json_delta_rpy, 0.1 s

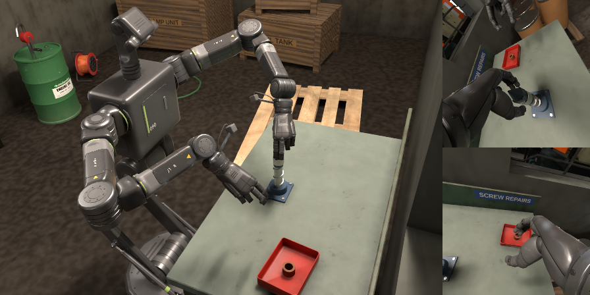R 502 -153 243, 14 38 -91, 94 -35 0, 60, tips 15 9 125, 23 84 125, 7 84 125, -10 40 66, -21 40 59. L 480 127 192, 0 1 -100, -35 94 1, 47, tips 15 -16 124, 24 -78 125, 6 -78 125, -10 -40 66, -22 -39 60. Base. Camera 870 -956 1072, -40 70 -59, 89 44 -8

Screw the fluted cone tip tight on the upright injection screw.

{"left": {"position": {"x": 0.5, "y": -0.2, "z": 0.0}, "rotation": {"roll": -0.2, "pitch": 0.0, "yaw": 6.0}}}
